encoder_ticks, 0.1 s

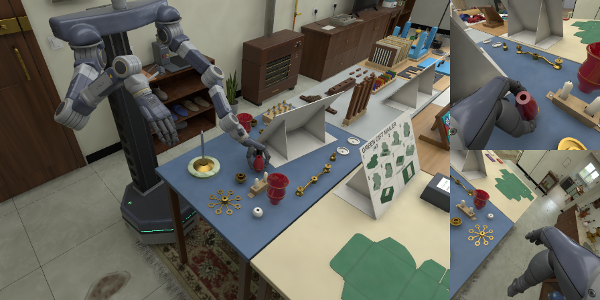R joints 44 72 -53 90 49 -94 26, 546 -259 351, 0 -1 -100, 100 0 0, 96, tips 15 -12 123, 21 106 124, 4 106 125, -13 107 122, -28 104 102. L joints 6 54 -73 35 9 -48 119, 691 117 38, 40 -30 -86, -60 -80 0, 46, tips 15 -15 124, 24 -75 125, 6 -76 125, -10 -40 62, -21 -40 55. Torso joints 646. Base. Camera 1230 -719 917, -52 58 -63, 75 66 0
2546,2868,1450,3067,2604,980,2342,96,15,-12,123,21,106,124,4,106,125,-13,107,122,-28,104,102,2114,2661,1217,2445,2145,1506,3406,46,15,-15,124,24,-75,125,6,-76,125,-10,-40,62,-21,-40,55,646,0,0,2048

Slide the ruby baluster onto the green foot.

2547,2869,1451,3069,2604,979,2343,96,15,-12,123,21,106,124,4,106,125,-13,107,122,-28,104,102,2188,2666,1195,2587,2166,1444,3357,31,17,-37,120,22,-64,123,6,-64,122,-10,-40,59,-21,-40,53,646,0,0,2048
